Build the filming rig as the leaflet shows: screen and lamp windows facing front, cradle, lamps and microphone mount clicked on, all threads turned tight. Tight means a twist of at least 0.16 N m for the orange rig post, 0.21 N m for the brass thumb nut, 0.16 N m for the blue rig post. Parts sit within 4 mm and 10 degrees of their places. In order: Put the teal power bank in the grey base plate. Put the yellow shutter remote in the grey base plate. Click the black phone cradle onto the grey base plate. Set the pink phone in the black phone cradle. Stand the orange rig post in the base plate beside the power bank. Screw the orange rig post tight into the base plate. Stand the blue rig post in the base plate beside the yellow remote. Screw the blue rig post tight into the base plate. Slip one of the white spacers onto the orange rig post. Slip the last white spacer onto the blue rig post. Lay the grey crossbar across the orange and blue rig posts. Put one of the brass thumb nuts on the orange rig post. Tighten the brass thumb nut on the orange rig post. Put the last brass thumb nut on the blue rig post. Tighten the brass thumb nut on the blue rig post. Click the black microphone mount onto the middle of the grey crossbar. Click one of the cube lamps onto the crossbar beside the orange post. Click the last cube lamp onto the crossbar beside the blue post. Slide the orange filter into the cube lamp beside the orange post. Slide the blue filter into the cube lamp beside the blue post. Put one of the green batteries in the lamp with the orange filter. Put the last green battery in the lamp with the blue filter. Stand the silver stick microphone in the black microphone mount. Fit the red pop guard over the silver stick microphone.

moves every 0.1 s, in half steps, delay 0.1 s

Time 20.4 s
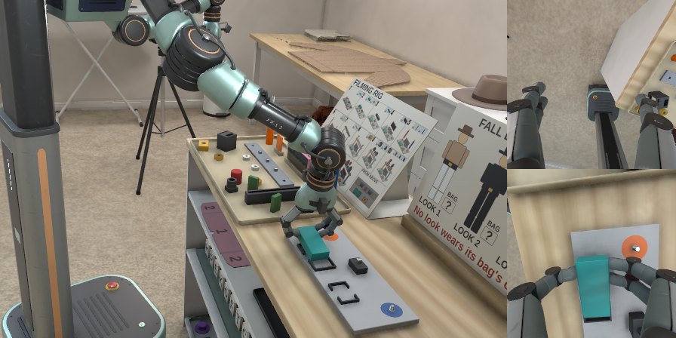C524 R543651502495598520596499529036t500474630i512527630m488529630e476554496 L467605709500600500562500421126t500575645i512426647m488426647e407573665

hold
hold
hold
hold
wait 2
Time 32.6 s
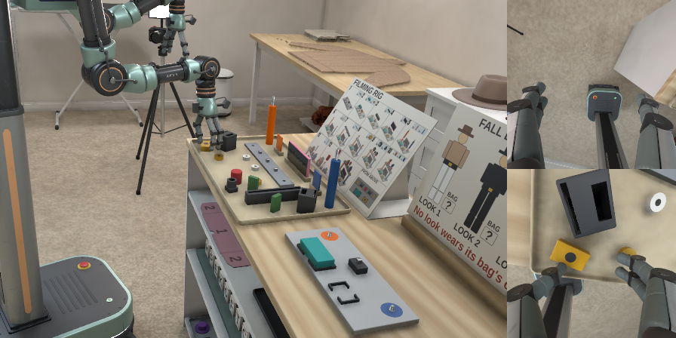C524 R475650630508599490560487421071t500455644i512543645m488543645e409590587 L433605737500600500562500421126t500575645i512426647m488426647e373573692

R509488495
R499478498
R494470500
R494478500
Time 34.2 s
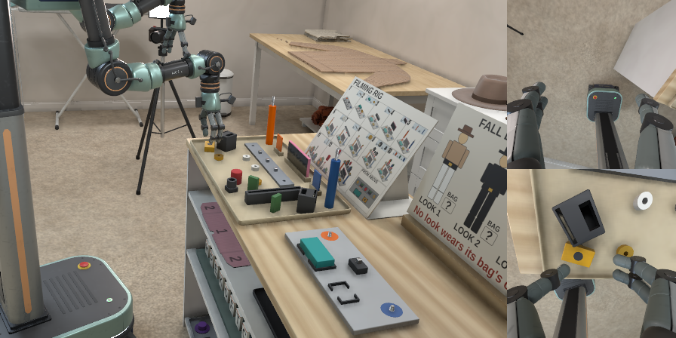C524 R476647634503600496532495405051t500466638i512535640m488535639e411590588 L433605737500600500562500421126t500575645i512426647m488426647e373574692

R497508519509546504500t500503501i500496498m500496498
R496512516507536504500t500494501i500503498m500503499
R497512511507524502500t500497499
R498508507504514501500
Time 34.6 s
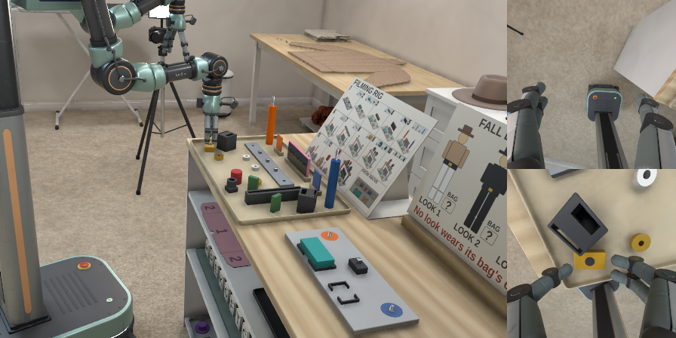C524 R476649638500600500510500400055t500463638i512536637m488536638e413589588 L433605737500600500562500421126t500575645i512426647m488426647e373574692

R498504501
R498500501500502500500
hold
hold
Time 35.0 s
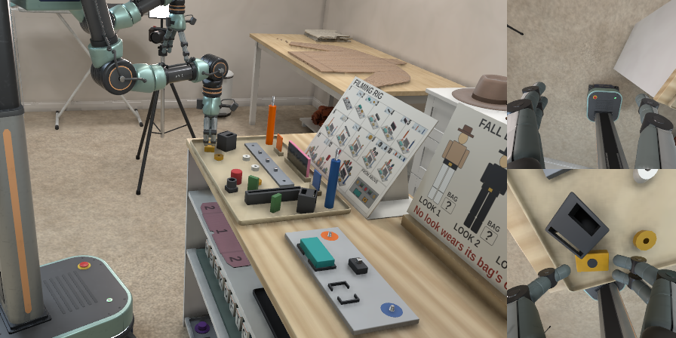C524 R476650638500600500507500400057t500462637i512537637m488537638e413589588 L433605737500600500562500421126t500575645i512426647m488426647e373574692

hold
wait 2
R499510498
R499522496500498500500
R499526496
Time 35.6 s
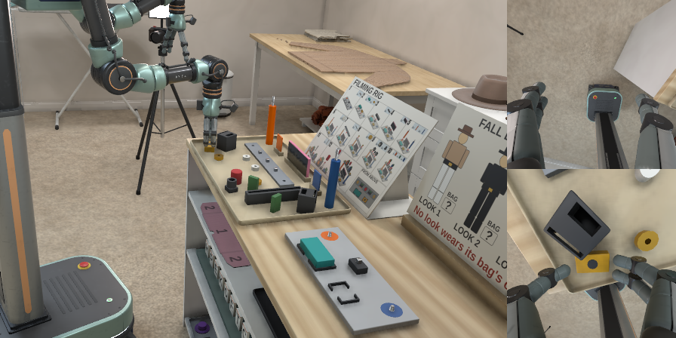C524 R476652638500600500507500400057t500462637i512537637m488537638e413589588 L433605737500600500562500421126t500575645i512426647m488426647e373574692

R499524498
R499512498
R498504499
hold
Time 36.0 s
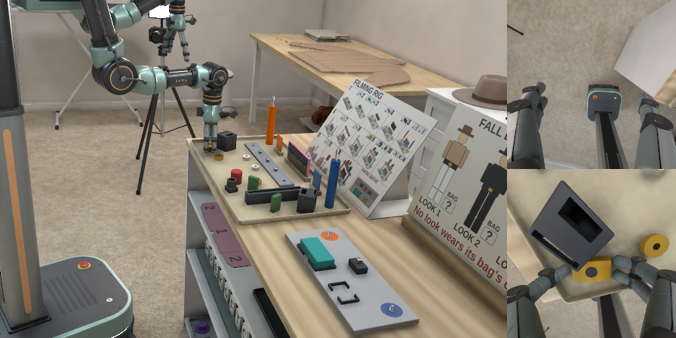C524 R476656637500600500508500400057t500462637i512537637m488537638e414589588 L433605737500600500562500421126t500575645i512426647m488426647e373574692

Rt500502497i500496494m500496494
Rt500505493i500495493m500496493
Ri500495495m500496494
Rm500497498
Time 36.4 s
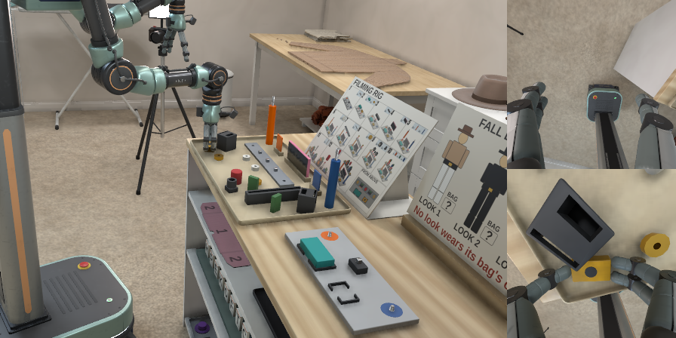C524 R476656637500600500508500400050t500466631i512533631m488533631e414589588 L433605737500600500562500421126t500575645i512426647m488426647e373574692

Rt500503502i500496500m500497500
Rt500513501i500489497m500489498
Rt500522496i500482494m500483495
Rt500522493i500484494
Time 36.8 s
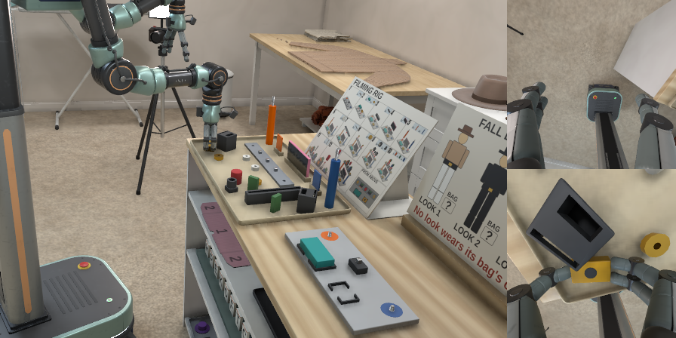C524 R476656637500600500508500400046t500467634i512530631m488530631e413589588 L433605737500600500562500421126t500575645i512426647m488426647e373574692

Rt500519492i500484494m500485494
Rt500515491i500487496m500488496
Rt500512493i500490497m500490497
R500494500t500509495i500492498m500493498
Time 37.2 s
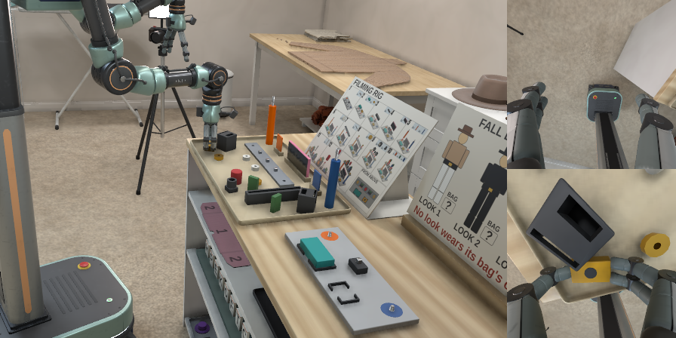C524 R476656637500600500508500400046t500467632i512530631m488530631e413589588 L433605737500600500562500421126t500575645i512426647m488426647e373574692

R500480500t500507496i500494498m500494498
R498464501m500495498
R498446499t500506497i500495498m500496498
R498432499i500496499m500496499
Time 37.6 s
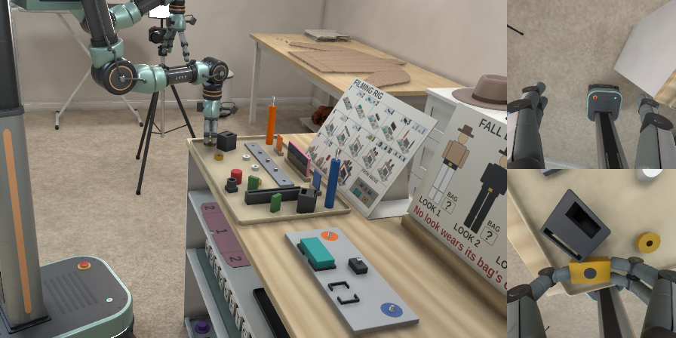C524 R476649638500600500508500400047t500466631i512530631m488531631e413589588 L433605737500600500562500421126t500575645i512426647m488426647e373574692

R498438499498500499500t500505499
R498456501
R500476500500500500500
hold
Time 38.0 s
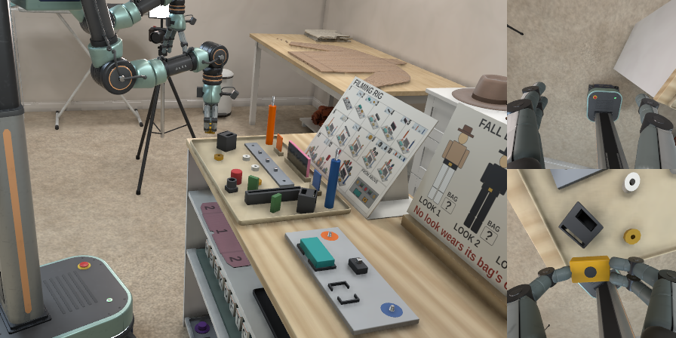C524 R476639638501600500508500400047t500466631i512530631m488531631e413589589 L433605737500600500562500421126t500575645i512426647m488426647e373574692

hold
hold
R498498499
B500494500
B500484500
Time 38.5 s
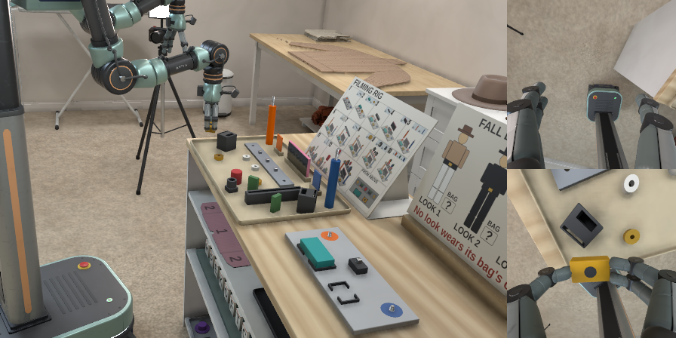C524 R476639637500600500508500400047t500466631i512530631m488531631e414589588 L433605736501600500562500421126t500575645i512426647m488426647e373574692

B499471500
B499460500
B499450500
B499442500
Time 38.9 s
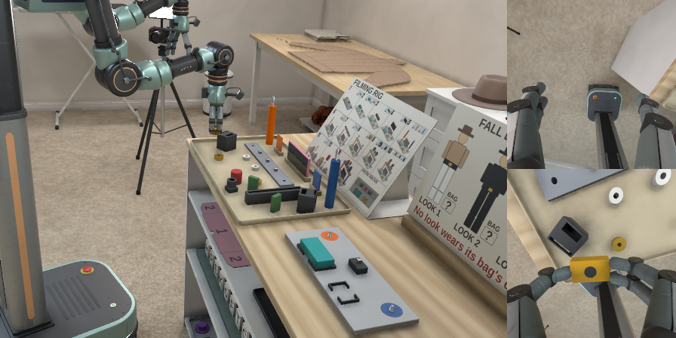C524 R484639627501600499508499400047t500466631i512530631m488531631e423589575 L441605726501600500562499421126t500575645i512426647m488426647e383573679

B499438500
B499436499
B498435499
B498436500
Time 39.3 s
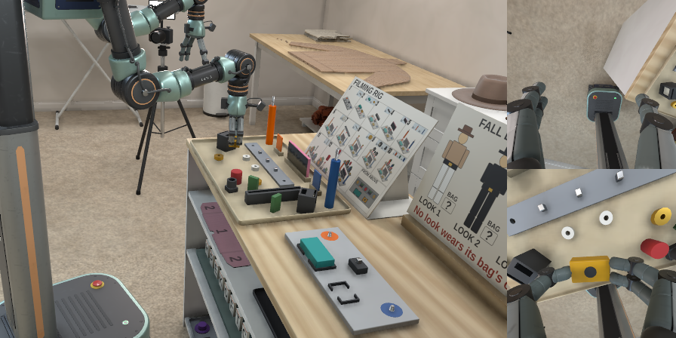C524 R501639605500600500508500400047t500466631i512530631m488531631e440589553 L458605704500600500562500421126t500575645i512426647m488426647e399574657

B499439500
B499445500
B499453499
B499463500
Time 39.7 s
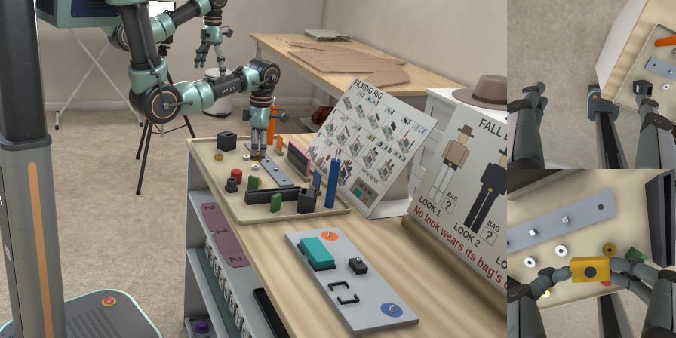C524 R518640582500600500507500400047t500466631i512530631m488531631e454589534 L475605681500600500562500421126t500575645i512426647m488426647e414574637

B500473500
B500485500
hold
hold
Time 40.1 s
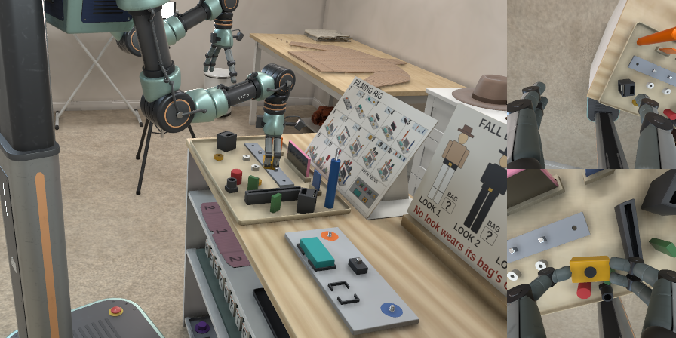C524 R522639576500600500507500400047t500466631i512530631m488531631e459589528 L480605675500600500562500421126t500575645i512426647m488426647e418574631

hold
hold
hold
R504498484
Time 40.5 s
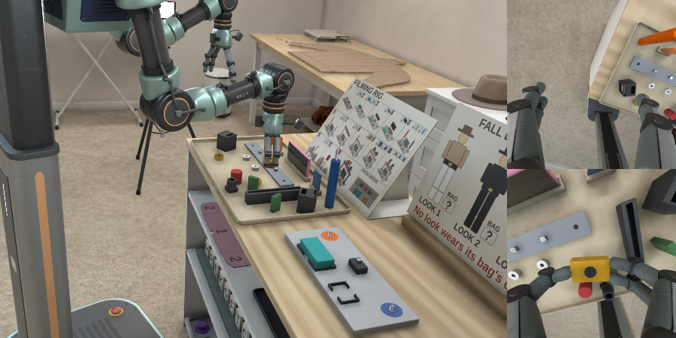C524 R521639577500600500507500400047t500466631i512530631m488531631e459589528 L479605676500600500562500421126t500575645i512426647m488426647e418574631

R508498471500498500500
R513498449500496500500
R520498430500496500500
R526500408500494500500
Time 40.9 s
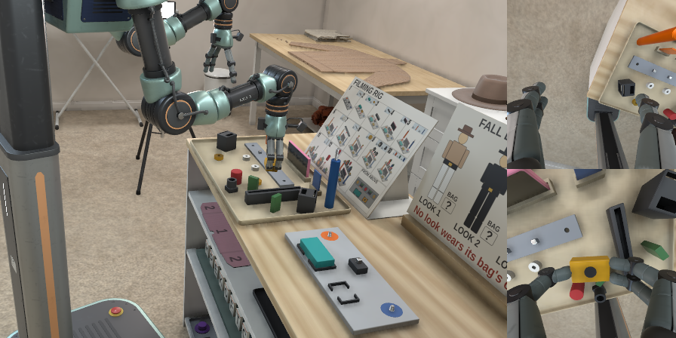C524 R524639568500600500509500400047t500466631i512530631m488531631e462589517 L479605675500600500562500421126t500575645i512426647m488426647e418574631

R532500391502494499500
R535500380500492500500
R537498378500492500500
R537500378500492500500
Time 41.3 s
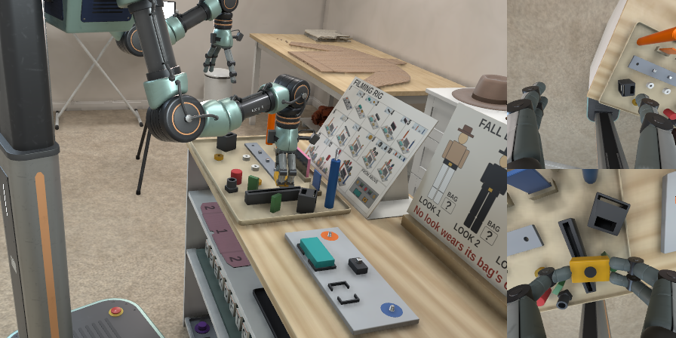C524 R533640541500600500515500401047t500466631i512530631m488531631e471583490 L479605675500600500562500421126t500575645i512426647m488426647e418574631

R536500376500492500500
R538498373500492500500
R537498371500492500500
R536498376500494500500
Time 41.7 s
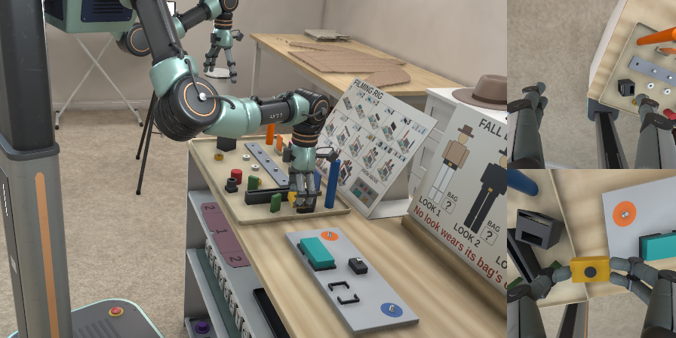C524 R540640518500600500520500402047t500466631i512530631m488531631e479565467 L479605675500600500562500421126t500575645i512426647m488426647e418573631

R538498373500494500500
R537498378500492500500
R536498376500492500500
R534498376500492500500
